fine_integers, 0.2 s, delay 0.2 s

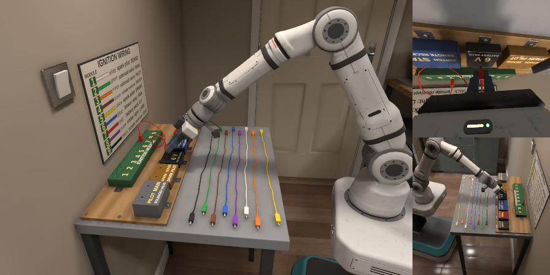R 709 125 917, 61 32 -72, -47 88 0, 11. Base. Camera 279 785 1350, 36 -81 -46, -92 -39 -4
70872,12465,91740,-5780,23161,2265,1055,0,0,0

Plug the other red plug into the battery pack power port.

70858,12446,90725,-5821,23225,2238,23,9,0,0
